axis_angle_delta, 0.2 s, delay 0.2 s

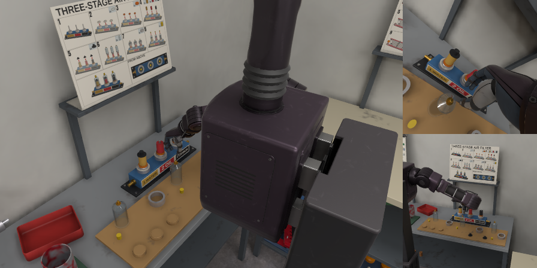R 455 -307 141, 0 0 -100, 99 -16 0, 26, tips 13 20 105, 20 59 106, 6 59 105, -8 34 55, -18 33 50. Base. Camera -91 410 852, 42 -70 -58, -85 -53 2

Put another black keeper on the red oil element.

position: -8.0 -4.3 -3.7; rotation: 0.34 0.94 -0.05 0.3; gripper: 2.6; thumb: 0.0 0.0 0.0; index: 0.0 0.0 0.0; middle: 0.0 0.0 0.1; ring: 0.0 0.0 0.0; little: 0.0 0.0 0.0
base: 0.0 0.0 0.0
